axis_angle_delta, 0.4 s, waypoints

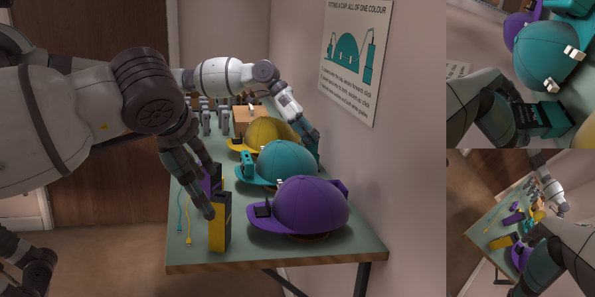R 691 -474 247, 44 1 -90, -1 100 0, 119, tips 21 -14 152, 30 130 154, 6 130 155. L 1057 82 123, 62 1 -79, -3 100 -1, 51, tips 16 -21 152, 29 -92 154, 5 -93 155. Base. Camera 669 -1065 573, 9 92 -39, 100 -9 0

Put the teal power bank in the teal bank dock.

right position: 0.3 0.0 -0.1; rotation: -0.08 1.00 0.00 0.1; thumb: 0.0 0.0 0.0
left position: 0.0 0.0 0.4; rotation: -0.57 0.48 -0.67 0.1; gripper: 5.4; thumb: 0.0 0.1 0.0; index: 0.0 -0.2 0.1; middle: 0.0 -0.2 0.0
